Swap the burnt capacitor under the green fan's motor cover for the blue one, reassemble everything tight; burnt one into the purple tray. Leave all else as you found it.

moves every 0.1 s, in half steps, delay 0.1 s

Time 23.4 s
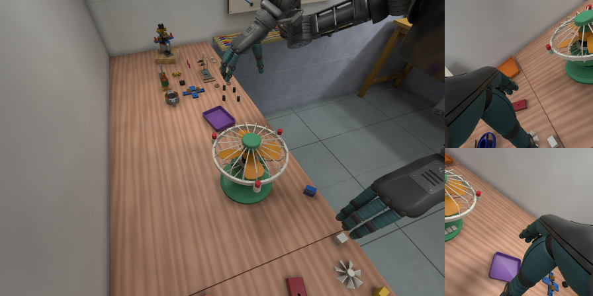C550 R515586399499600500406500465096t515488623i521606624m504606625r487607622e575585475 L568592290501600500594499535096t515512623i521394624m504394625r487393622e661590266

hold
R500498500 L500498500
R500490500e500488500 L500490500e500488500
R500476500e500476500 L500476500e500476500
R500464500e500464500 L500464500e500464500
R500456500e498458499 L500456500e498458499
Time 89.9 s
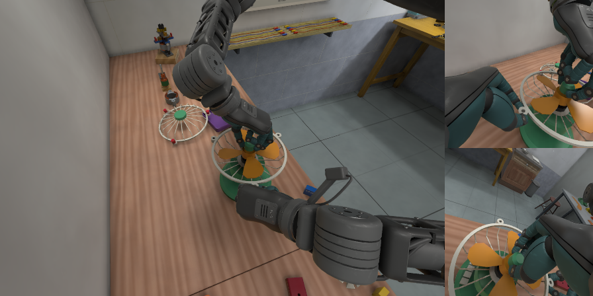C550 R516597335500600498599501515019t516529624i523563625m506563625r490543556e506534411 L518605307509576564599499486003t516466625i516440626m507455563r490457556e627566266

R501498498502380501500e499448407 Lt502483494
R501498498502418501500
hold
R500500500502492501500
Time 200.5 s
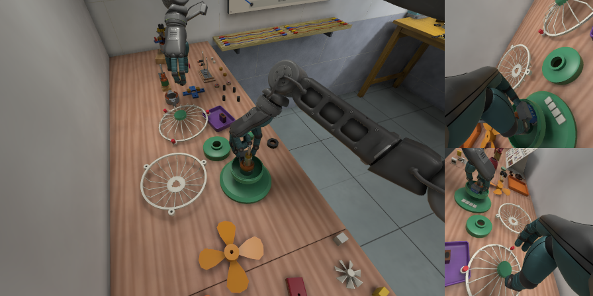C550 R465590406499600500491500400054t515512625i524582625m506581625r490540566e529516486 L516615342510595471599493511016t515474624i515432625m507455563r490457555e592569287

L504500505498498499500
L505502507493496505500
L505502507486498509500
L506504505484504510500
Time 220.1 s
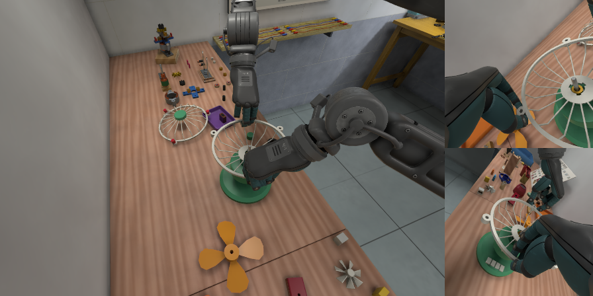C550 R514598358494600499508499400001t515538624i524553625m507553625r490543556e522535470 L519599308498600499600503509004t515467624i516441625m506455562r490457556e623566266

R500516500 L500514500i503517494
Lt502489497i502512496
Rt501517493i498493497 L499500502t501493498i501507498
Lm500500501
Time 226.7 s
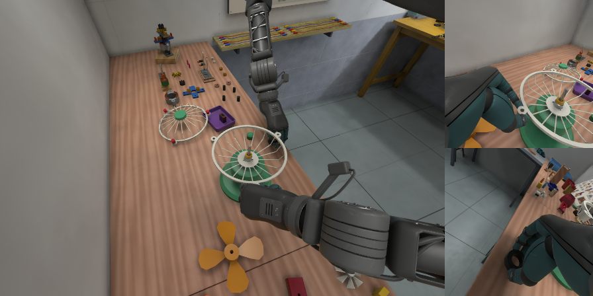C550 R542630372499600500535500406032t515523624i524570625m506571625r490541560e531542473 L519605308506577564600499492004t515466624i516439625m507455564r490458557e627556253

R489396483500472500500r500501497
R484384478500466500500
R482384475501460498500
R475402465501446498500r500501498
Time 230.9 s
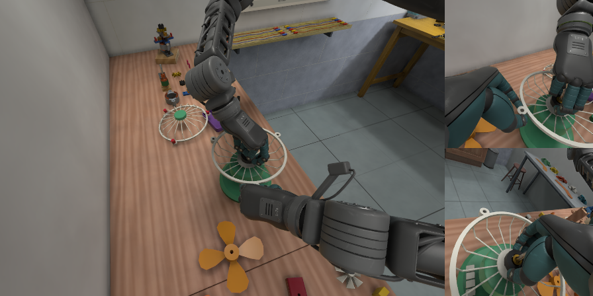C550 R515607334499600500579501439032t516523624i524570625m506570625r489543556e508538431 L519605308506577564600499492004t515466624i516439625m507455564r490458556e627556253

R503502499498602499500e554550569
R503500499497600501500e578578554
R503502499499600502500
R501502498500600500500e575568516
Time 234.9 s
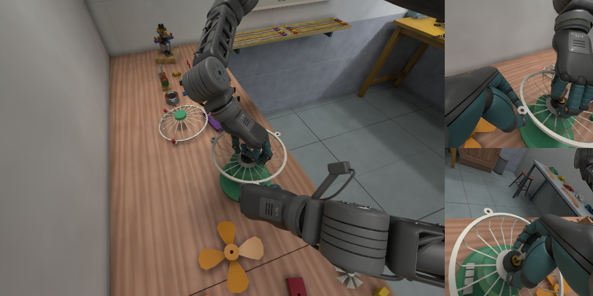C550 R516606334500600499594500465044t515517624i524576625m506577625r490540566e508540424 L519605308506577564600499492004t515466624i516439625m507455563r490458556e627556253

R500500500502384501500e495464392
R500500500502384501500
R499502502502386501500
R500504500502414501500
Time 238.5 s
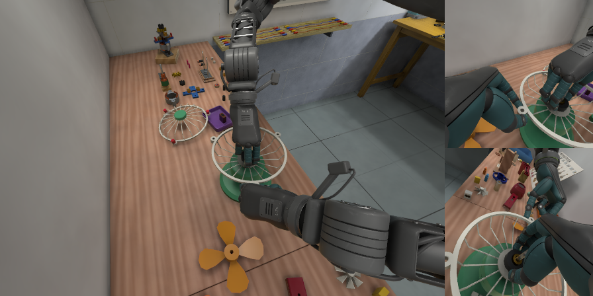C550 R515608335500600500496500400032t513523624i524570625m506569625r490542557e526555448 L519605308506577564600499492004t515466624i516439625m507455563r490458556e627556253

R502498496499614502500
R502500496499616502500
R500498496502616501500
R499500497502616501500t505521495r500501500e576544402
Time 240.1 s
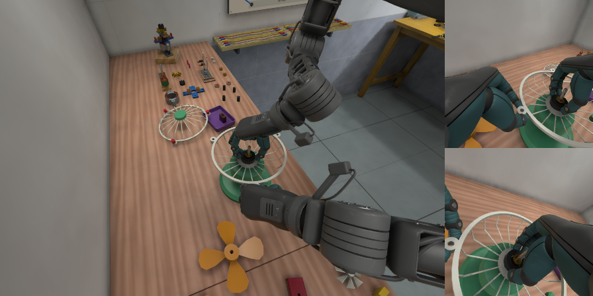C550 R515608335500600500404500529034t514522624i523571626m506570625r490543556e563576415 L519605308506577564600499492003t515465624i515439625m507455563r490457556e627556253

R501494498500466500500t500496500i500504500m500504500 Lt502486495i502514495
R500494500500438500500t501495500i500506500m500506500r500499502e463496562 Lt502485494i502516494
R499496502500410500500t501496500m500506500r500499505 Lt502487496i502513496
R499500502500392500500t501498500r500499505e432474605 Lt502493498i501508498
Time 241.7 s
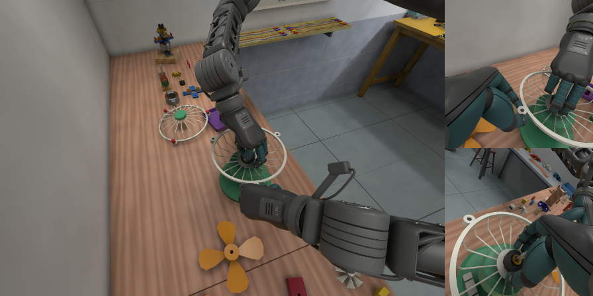C550 R515607335499600500579501438044t515517625i524576626m506577625r490541566e511543433 L519605308506577564600499492004t515465624i515438625m507455563r490457556e627556253

R501500498501384498500
R498498499501384498500
R502500501503384499500
R503500499502384501500e501470397
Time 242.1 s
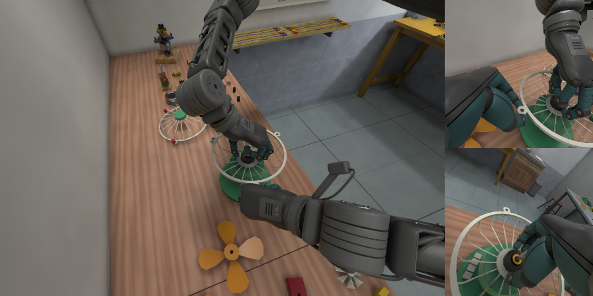C550 R515607334500600499599500515044t515517625i524576626m506577625r490541566e508538411 L519605308506577564600499492004t515465624i515438625m507455563r490457556e627556253

R500500500502384501500
R497500501502394501500
R498502499502434501500
R500502500
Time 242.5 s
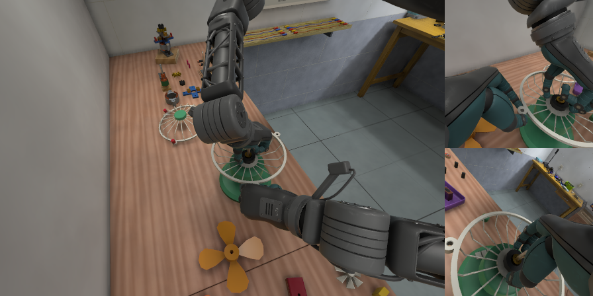C550 R516607334500600499569500573044t515517625i524576626m506577625r490541566e509534398 L519605308506577564600499492004t515465624i516438625m507455563r490457556e627556253

hold
hold
R500502500t500505500i500494500m500495500
R499504502500502500500
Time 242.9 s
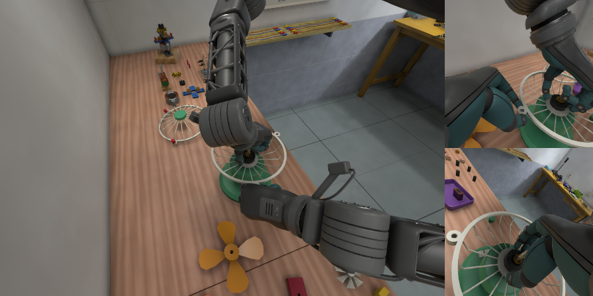C550 R516607334500600500566500575044t515517625i524576626m506577625r490541566e510533396 L519605308506577564600499492004t515465624i516438625m507455563r490457556e627556253

R499504502500504500500t500505500i500493500m500495500
R500502500500510500500t500505500i500499499m500495500
R500500500500524500500t500499500m500495500
R500500500500544500500t500501499i500496499m500499499e495506527
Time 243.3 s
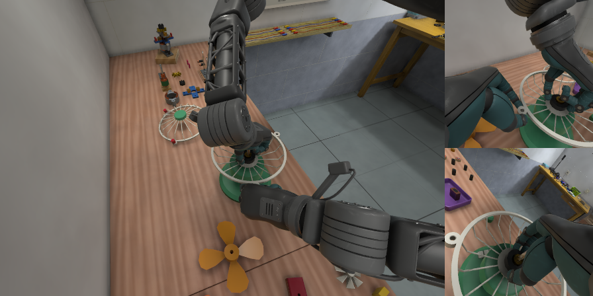C550 R516608334500600500569500572035t515522625i524572626m506571626r490541566e510534397 L519605308506577564600499492004t515465624i516438625m507455563r490457556e627556253

R500500500500574500500t501509498i499492499m500497498r500500499
R500500500500598500500t502516497i499490499m500495498r500500497
R499500502500612500500m500494498e494524594
R499500502500614500500t502517496i499490498m500493498r500500497
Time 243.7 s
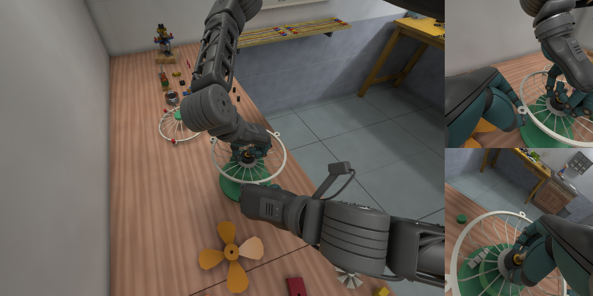C550 R515608334499600500599501514033t514522624i524570626m506570625r490541563e508538411 L519605308506577564600499492004t515465624i516438625m507455563r490457556e627556253

R499502502500616500500t503518496i499489498r500500497
R499502502500616500500t503520495i498488497m500492498
R501502503499614502500r500500497e516512608
R502502501497614501500r500501497
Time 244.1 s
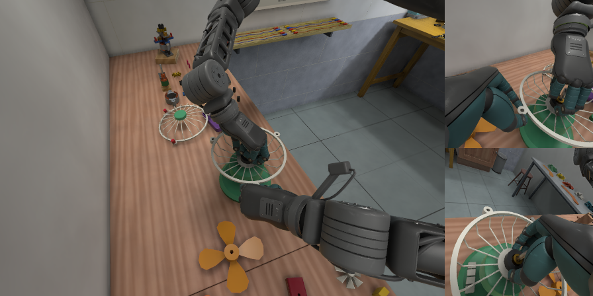C550 R515608334500600501584501445032t514523624i524570626m507570625r490541561e510542427 L519605308506577564600499492004t515465624i516438625m507455563r490457556e627556253

R503500499497610501500t504520495e548538586
R503500499498606499500r500501497e580572566
R503500499500604500500e589576546
R503500499499602502500
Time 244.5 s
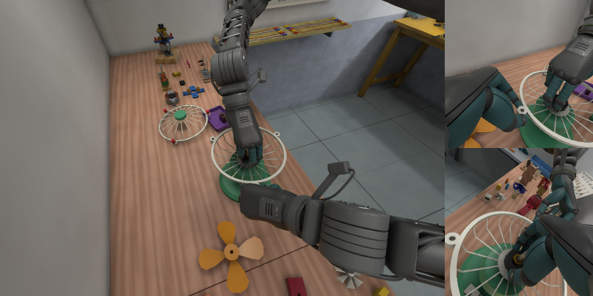C550 R515608335500600500522500402032t514522624i524570626m507570625r490542557e519549444 L519605308506577564600499492004t515465624i516438625m507455563r490457556e627556253

R503500499499602502500r500501499
R503500499499608502500
R502500496502614501500
R502500496502616501500
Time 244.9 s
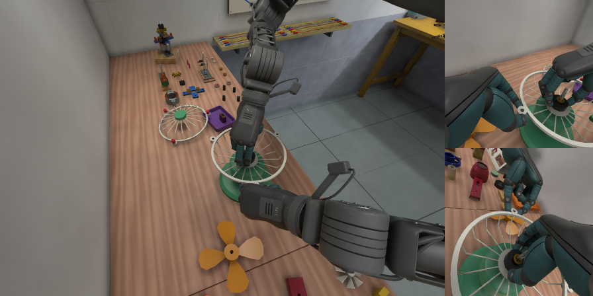C550 R515608335500600500450500414032t515522624i524570626m507570625r490543556e535562447 L519605308506577564600499492004t515465624i516438625m507455563r490457556e627556253

R502500496501616503500
R501500498501616503500e582544403
R501500498502616501500e563528391
R499500497502616501500
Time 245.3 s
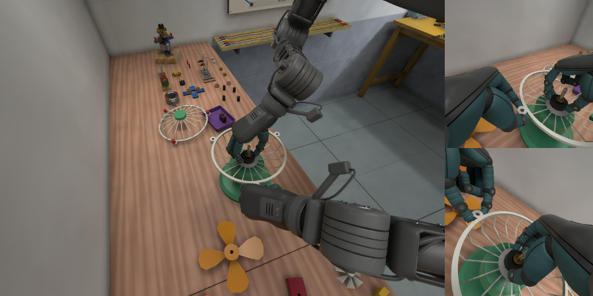C550 R515608335500600499403500478032t515522624i524570626m507569625r490543556e554574433 L519605308506577564600499492004t515465624i516438625m507455563r490457556e627556253

R501500498504592502500
R502500496504548502500
R501500498502514501500
hold
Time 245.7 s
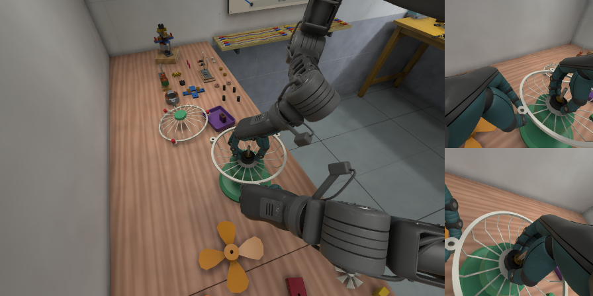C550 R515608335500600500404500529032t514522624i524569626m507569625r490543556e563576415 L519605308506577564600499492004t515465624i515438625m507455563r490457556e627556253

hold
Rt502511498i499494499m500496499
R501500498500494500500t499500500i500499500m500499500
R501496498500476500500t500498500i500502500m500502500e483500525
R501494498500452500500t500496500i500504500m500504500
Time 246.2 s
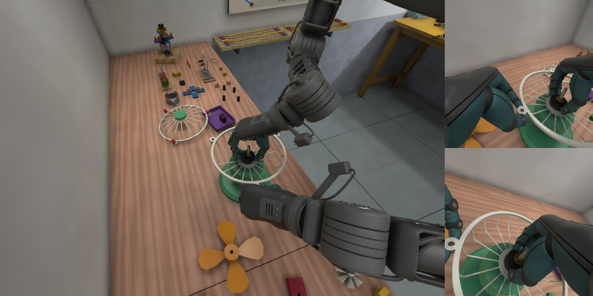C550 R515608335499600500404500526034t514521624i524571626m506570625r490543556e562576417 L519605308506577564600499492004t515465624i516438625m507455563r490457556e627556253

R500494500500422500500t501495500i500506500m500506500r500499502
R500498500501400498500m500506500r500499505e442482598
R499500502500388500500t501499500m500503500r500499505
R499500502500386500500r500499505
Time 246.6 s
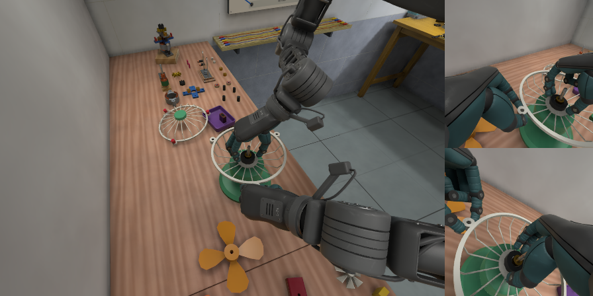C550 R515607335500600501405500469045t515516624i524576626m506577625r490542559e551572434 L519605308506577564600499492004t515465624i515438625m507455563r490457556e627556253

R501500503500384500500r500499505e412444583
R500500500499384497500i500499499r500499505
R497498501499388497500
R497498501498390499500
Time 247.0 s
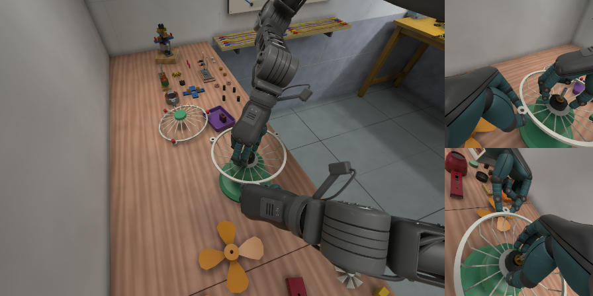C550 R515607335499600501449501414045t515517624i524577626m506577625r490541564e537564445 L519605308506577564600499492004t515465624i515438625m507455563r490457556e627556253

R497500501498394499500
R496500500499398497500
R496498498499398497500
R498498499499396497500
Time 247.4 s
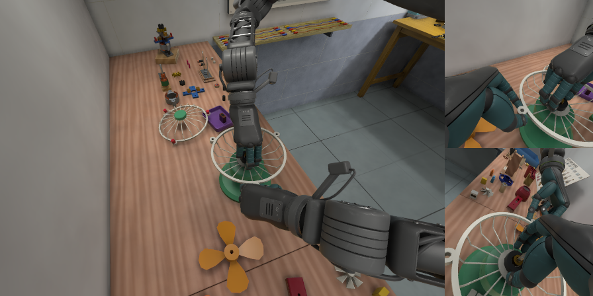C550 R515607335499600500521501402044t515517624i524576625m506577625r490540566e521551446 L519605308506577564600499492004t515465624i516438625m507455563r490457556e627556253

R500500500501394498500
R501500498500390500500e465476407
R501500498500386500500
R498498499500384500500
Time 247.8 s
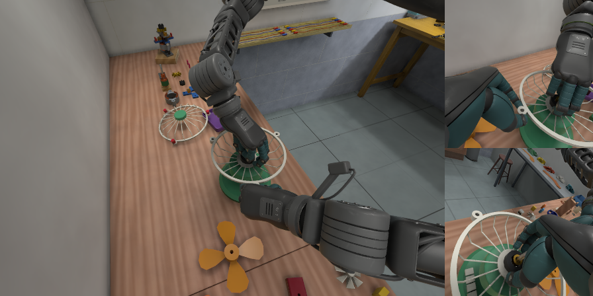C550 R515607335499600500582501443044t515517624i524576625m506577625r490540566e513546431 L519605308506577564600499492004t515465624i516438625m507455563r490457556e627556253

R500500500501384498500e483466390
R500500500502384501500
R498500499502384501500
R500502500502384501500e505468412
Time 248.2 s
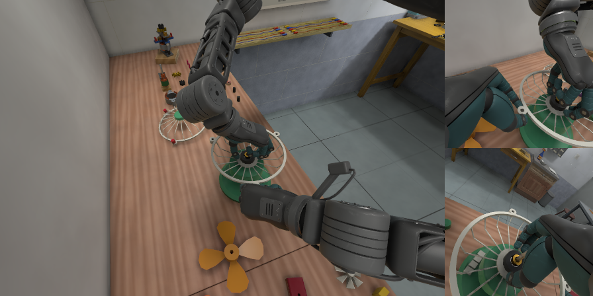C550 R515607334500600499598500521044t515517624i524576625m506577625r490540566e509539409 L519605308506577564600499492004t515465624i516438625m507455563r490457556e627556253

R500502500502406501500
R498502499502448501500
hold
hold
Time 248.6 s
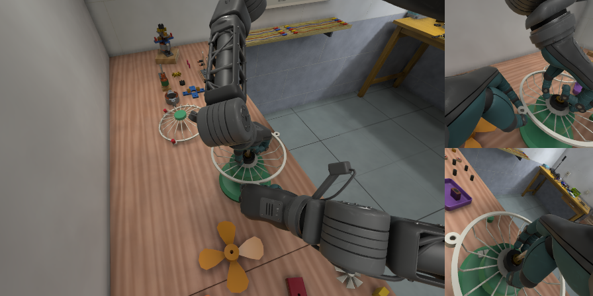C550 R515608334500600500566500576044t515517624i524576625m506577625r490540566e511535396 L519605308506577564600499492004t515465624i516438625m507455563r490457556e627556253

hold
R502502501t500505500i500496500m500495500
R501504503499502502500
R499504502499504502500t500505500i500496500m500495500
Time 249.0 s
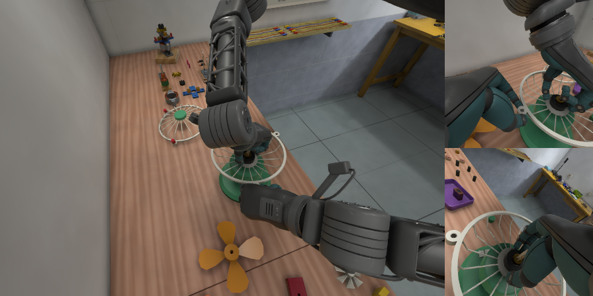C550 R515608334500600500566500575040t515519624i524574625m506575625r490540566e511535396 L519605308506577564600499492004t515465624i516438625m507455563r490457556e627556253

R499500502500510500500t500504500i500496500m500495500
R500500500500524500500t500499500i500499500m500495500
R500500500500544500500t501504499m500498499
R500502500500574500500t501513497i499496499m500495498r500500498
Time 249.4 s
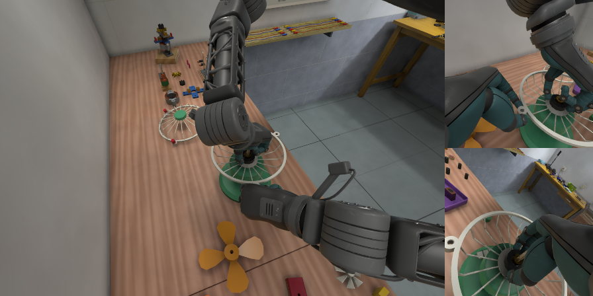C550 R515608334499600500578500563036t515520624i524572625m507571626r490540566e510536399 L519605308506577564600499492004t515465624i516438625m507455563r490457556e627556253

R500502500498598499500t502521495i499492499m499493497r500500497e494522573
R499500502498612499500i499491498m499491497
R499500502500614500500t502520495i499490498m499490497r500500497
R502500501500616500500m500490497r500500497
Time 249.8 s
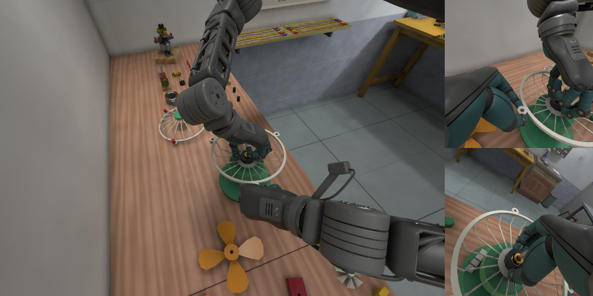C550 R515608334499600500600501504033t514523624i524571625m506571625r490540563e509540411 L519605308506577564600499492004t515465624i516438625m507455563r490457556e627556253

R502500501500616500500e513520610
R500500500498616499500r500500497
R500500500497614501500
R503500499497608501500e544530584
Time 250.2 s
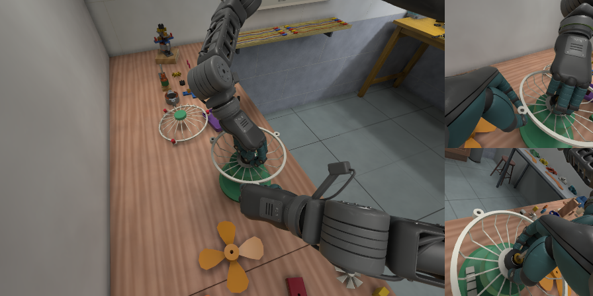C550 R515608335499600501563501423032t515523624i524571625m506570625r490541559e513545437 L519605308506577564600499492004t515465624i516438625m507455563r490457556e627556253

R503500499498602499500r500501498e559546564
R503500499500600500500
R501500498500600500500e566548530
R501500498499602502500r500501498
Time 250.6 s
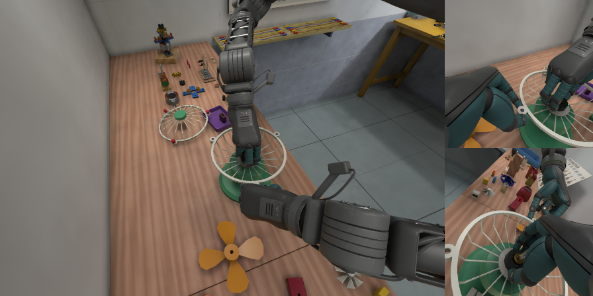C550 R515608335500600500506500400032t514523624i524571625m506570625r490541557e522552446 L519605308506577564600499492004t515465624i516438625m507455563r490457556e627556253

R502500496499608502500
R502500496501614503500
R502500496502616501500
R499500497502616501500
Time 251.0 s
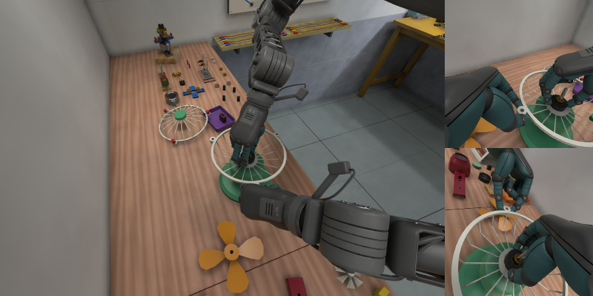C550 R515608335500600500435500424032t514523624i524570625m506570625r490542556e538564446 L519605308506577564600499492004t515465624i515438625m507455563r490457556e627556253

R499500497501616503500e584548404
R499500497501618503500
R499500497502618501500e565522383
R501500498502596501500
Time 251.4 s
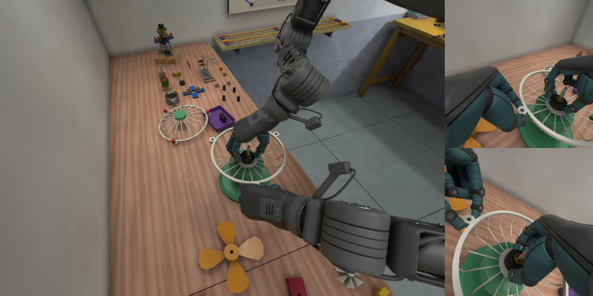C550 R515609335500600499400500507032t514523624i524570625m506570625r490542556e559575422 L520605308506577564600499492004t515465624i515438625m507455563r490457556e627556253

R501500498502552501500
hold
hold
hold
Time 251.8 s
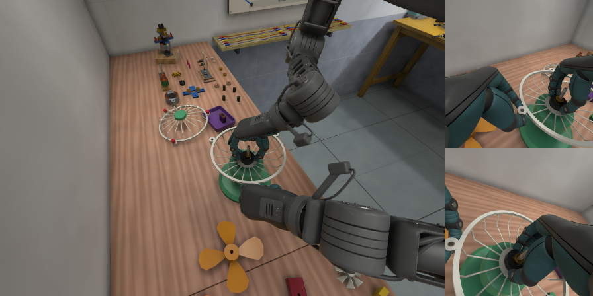C550 R515609335500600500404500529032t514523624i524570625m506570625r490542556e563576415 L519605308506577564600499492004t515465624i515438625m507455563r490457556e627556253

Rt502511498i499495499m500495499
R501498498502494501500t500501500i500499500m500499500
R501496498502476501500t500498500i500502500m500502500
R500494500500452500500t500496500i500504500m500504500
R500494500499422497500t500496500i500504500m500504500
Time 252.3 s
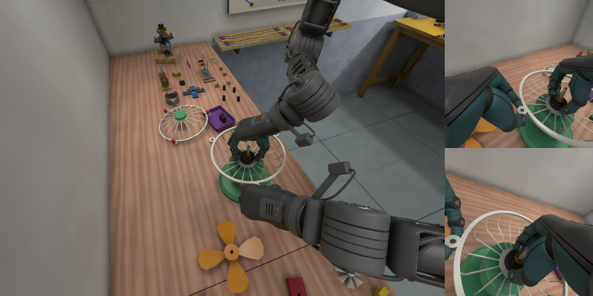C550 R515608335499600501402499518036t514521624i524572625m506572626r490542556e560576420 L519605308506577564600499492004t515465624i515438625m507455563r490457556e627556253

R500498500501400498500m500503500e440482599
R499500502500388500500t500498500i500501500r500499502
R499500502500386500500t501499500m500501500r500499505
R500500500498384499500i500501500r500499505e412444583
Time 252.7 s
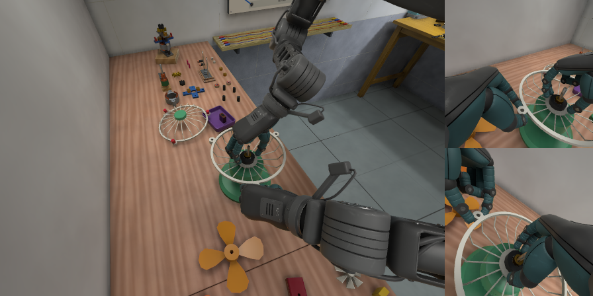C550 R515608335499600501409500459043t514518624i524575625m506575626r490542556e551572434 L519605308506577564600499492004t515466624i515438625m507455563r490457556e627556253

R500500500499384497500r500499506
R496498503499390497500r500499505
R497498501499394497500r500499505
R500500500499396497500
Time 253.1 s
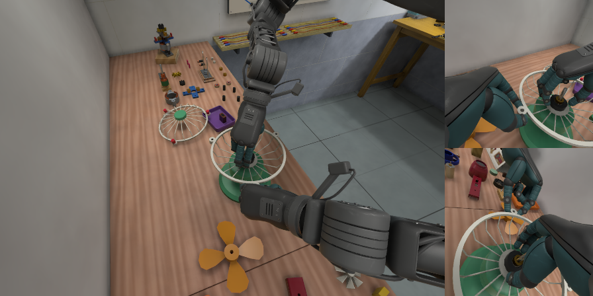C550 R515607335499600501466501406044t515517624i524576625m506576626r490540563e532560447 L519605308506577564600499492004t515466624i515438625m507455563r490457556e627556253

R497500501499398497500
R498500499499396497500e424436456
R498500499499392497500e425436436
R496498500500388500500
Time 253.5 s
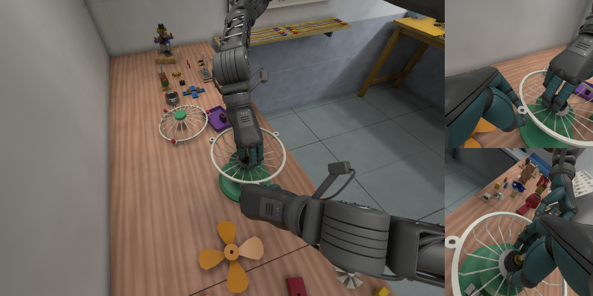C550 R515608335499600501538501407044t515517624i524576625m506576626r490540566e517548443 L519605308506577564600499492004t515465624i515438625m507455563r490457556e627556253

R498498499501384498500
R504500497501384498500
R501500498501384498500e486478387
R500500500501384498500
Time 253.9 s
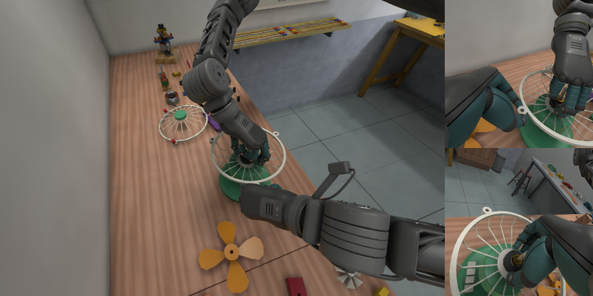C550 R515608334499600500593501463044t515517624i524576625m506576626r490540566e509541425 L519605308506577564600499492004t515466624i515438625m507455563r490457556e627556253

R500498500503384499500
R501500498502384501500e504470401
R500502500502384501500
R497502501502408501500
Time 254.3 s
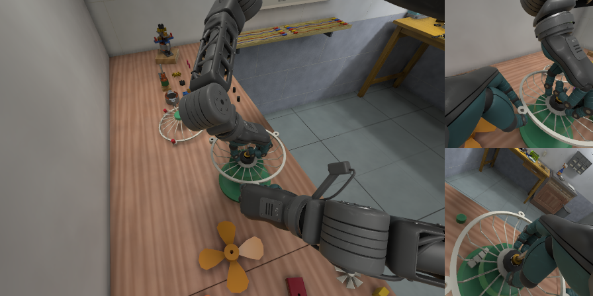C550 R515608334500600499591500542044t515517624i524576625m506576626r490540566e509536404 L519605308506577564600499492004t515465624i515438625m507455563r490457556e627556253

R500500500502452501500
hold
hold
hold
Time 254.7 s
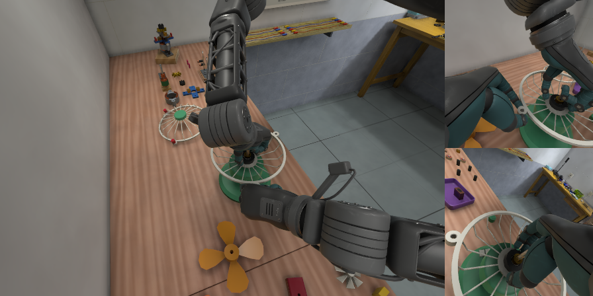C550 R515608334500600499565501576044t515517624i524576625m506576626r490540566e510533396 L519605308506577564600499492004t515466624i515438625m507455563r490457556e627556253

R500502500t500505500i500495500m500494500
R501504503500502500500
R501504503500504500500t500505500i500495500m500494500
R500502500500510500500t500504500i500495500m500499499
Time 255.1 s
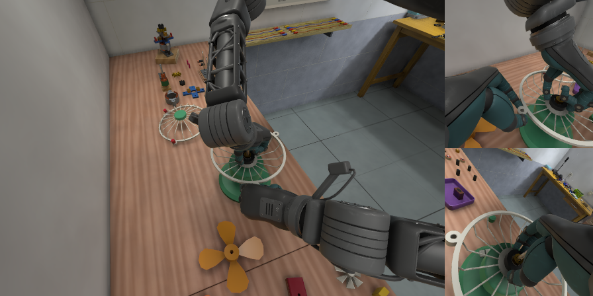C550 R515608334500600500566501575036t515521624i524572625m506571626r490540566e510534396 L519605308506577564600499492004t515465624i515438625m507455563r490457556e627556253

R498502499500524500500t500499500i500495500
R500502500500546500500t501506499i499497500m500495499
R500502500500578500500t502517496i499493498m500489497r500500498e492516550
R500500500500608500500t503528491i498488496m500485495r500500497
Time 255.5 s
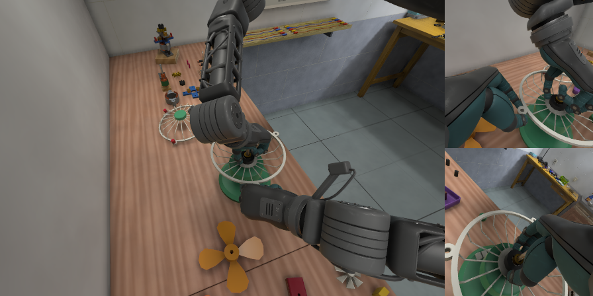C550 R515608334500600500587501550034t515521624i524570626m506570625r490540566e509536402 L519605308506577564600499492004t515465624i515438625m507455563r490457556e627556253

R499500502500622500500t503530491i498486496m499486495
R499500502500626500500t503530491i498485496m499485495r500500497e501526615
R499500502500626500500r500500497
R500500500498626499500
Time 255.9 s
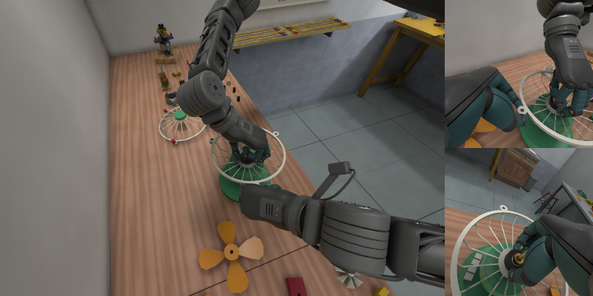C550 R515608334499600501597501476032t514523624i524570625m506569625r490540562e509540417 L519605308506577564600499492004t515466624i515438625m507455563r490457556e627556253

R502500501497622501500r500500497
R503500499497618501500e542532596
R503500499498608499500r500501497e560548576
R503500499498600499500
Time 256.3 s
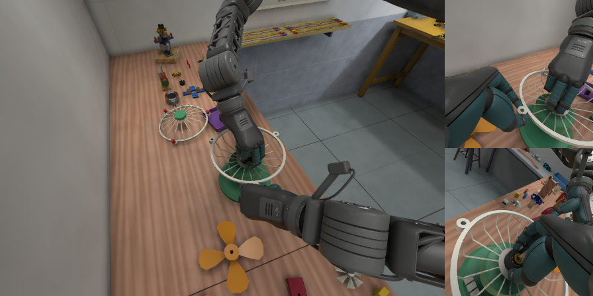C550 R514608335500600500538500407032t514523624i524570625m506569625r490540559e517548443 L519605308506577564600499492004t515465624i515438625m507455563r490457556e627556253

R503500499499594502500e558544537
R503500499499592502500r500501499
R501500498499592502500
R501500498499592502500
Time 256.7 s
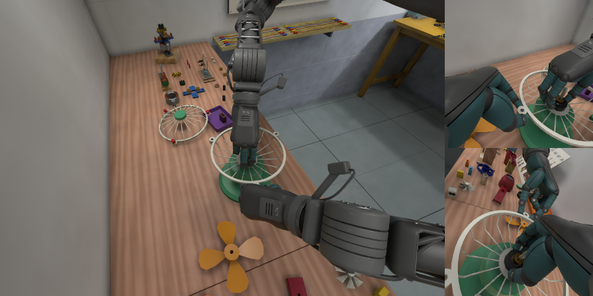C550 R515608335500600500481500402032t514523624i524570625m506569625r490541557e526554448 L519605308506577564600499492004t515466624i515438625m507455563r490457556e627556253

R501500498499592502500r500501499
R501500498502594501500
R501500498502594501500
R501500498501594503500
